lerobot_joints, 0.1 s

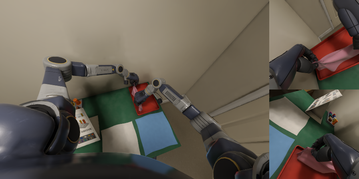R joints 17 44 -71 73 77 -77 -73, 402 37 114, 0 0 -100, -45 89 0, 0, tips 17 51 120, 22 62 126, 4 58 125, -13 53 122, -28 55 109. L joints 35 80 -117 69 -64 29 139, 562 117 130, 0 0 -100, -53 85 0, 1, tips 16 -41 124, 22 -56 126, 4 -56 126, -12 -49 121, -28 -51 109. Torso joints 686. Base. Head 12 56. Camera 104 16 755, 54 12 -83, 21 -98 0
{"right_j1.pos": 17.1, "right_j2.pos": 44.5, "right_j3.pos": -71.4, "right_j4.pos": 72.5, "right_j5.pos": 76.8, "right_j6.pos": -77.3, "right_j7.pos": -73.2, "right_grip.pos": 0, "right_thumb_x.pos": 16.8, "right_thumb_y.pos": 50.6, "right_thumb_z.pos": 120.1, "right_index_x.pos": 21.9, "right_index_y.pos": 61.7, "right_index_z.pos": 126.3, "right_middle_x.pos": 4.2, "right_middle_y.pos": 57.9, "right_middle_z.pos": 125.3, "right_ring_x.pos": -12.9, "right_ring_y.pos": 52.7, "right_ring_z.pos": 121.9, "right_little_x.pos": -27.6, "right_little_y.pos": 54.7, "right_little_z.pos": 108.8, "left_j1.pos": 34.9, "left_j2.pos": 80.0, "left_j3.pos": -117.1, "left_j4.pos": 69.3, "left_j5.pos": -63.5, "left_j6.pos": 28.9, "left_j7.pos": 138.8, "left_grip.pos": 1, "left_thumb_x.pos": 15.8, "left_thumb_y.pos": -40.5, "left_thumb_z.pos": 124.1, "left_index_x.pos": 21.6, "left_index_y.pos": -56.2, "left_index_z.pos": 126.0, "left_middle_x.pos": 3.8, "left_middle_y.pos": -56.0, "left_middle_z.pos": 125.6, "left_ring_x.pos": -12.3, "left_ring_y.pos": -49.3, "left_ring_z.pos": 121.4, "left_little_x.pos": -28.1, "left_little_y.pos": -51.5, "left_little_z.pos": 109.2, "t1.pos": 685.7, "forward.pos": 0.0, "left.pos": 0.0, "turn_left.pos": 0.0, "pan.pos": 12.0, "tilt.pos": 56.0}

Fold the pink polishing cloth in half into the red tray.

{"right_j1.pos": 16.6, "right_j2.pos": 44.5, "right_j3.pos": -71.3, "right_j4.pos": 72.4, "right_j5.pos": 76.7, "right_j6.pos": -77.1, "right_j7.pos": -72.8, "right_grip.pos": 0, "right_thumb_x.pos": 17.0, "right_thumb_y.pos": 58.9, "right_thumb_z.pos": 116.1, "right_index_x.pos": 20.5, "right_index_y.pos": 46.8, "right_index_z.pos": 121.0, "right_middle_x.pos": 4.5, "right_middle_y.pos": 52.6, "right_middle_z.pos": 122.0, "right_ring_x.pos": -12.9, "right_ring_y.pos": 52.5, "right_ring_z.pos": 121.8, "right_little_x.pos": -27.6, "right_little_y.pos": 54.6, "right_little_z.pos": 108.8, "left_j1.pos": 34.9, "left_j2.pos": 80.1, "left_j3.pos": -117.1, "left_j4.pos": 69.3, "left_j5.pos": -63.5, "left_j6.pos": 28.9, "left_j7.pos": 138.8, "left_grip.pos": 0, "left_thumb_x.pos": 17.7, "left_thumb_y.pos": -60.4, "left_thumb_z.pos": 115.5, "left_index_x.pos": 20.3, "left_index_y.pos": -43.3, "left_index_z.pos": 121.1, "left_middle_x.pos": 4.7, "left_middle_y.pos": -49.5, "left_middle_z.pos": 122.3, "left_ring_x.pos": -12.3, "left_ring_y.pos": -49.2, "left_ring_z.pos": 121.4, "left_little_x.pos": -28.0, "left_little_y.pos": -51.4, "left_little_z.pos": 109.2, "t1.pos": 685.7, "forward.pos": -0.1, "left.pos": 0.2, "turn_left.pos": 0.0, "pan.pos": 12.0, "tilt.pos": 56.0}
